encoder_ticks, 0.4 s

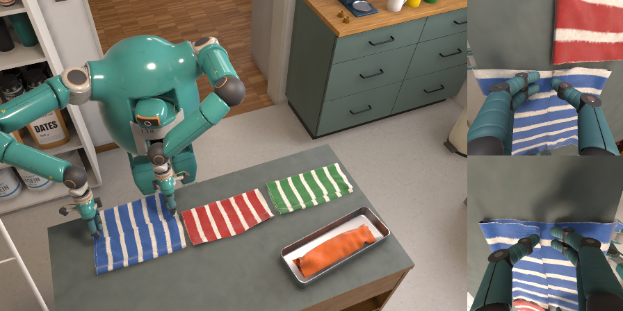R joints 78 83 -85 122 73 -62 -116, 421 -298 890, 24 0 -97, -97 2 -24, 16, tips 0 -17 145, 12 16 147, -12 16 147. L joints 114 24 -108 101 -93 57 100, 417 -39 891, 23 0 -97, 97 -2 23, 16, tips 0 17 146, 12 -16 146, -12 -16 147. Torso joints 483. Base. Camera 1254 -105 2101, -62 22 -76, 34 94 -1
2941,2991,1085,3440,2879,1338,727,16,0,-17,145,12,16,147,-12,16,147,3347,2325,823,3196,993,2692,3182,16,0,17,146,12,-16,146,-12,-16,147,483,0,0,2048

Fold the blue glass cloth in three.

2942,2984,1086,3438,2878,1334,732,16,0,-17,146,12,16,147,-12,17,147,3346,2330,822,3198,993,2693,3178,16,0,18,145,12,-16,146,-12,-16,147,483,0,-2,2047
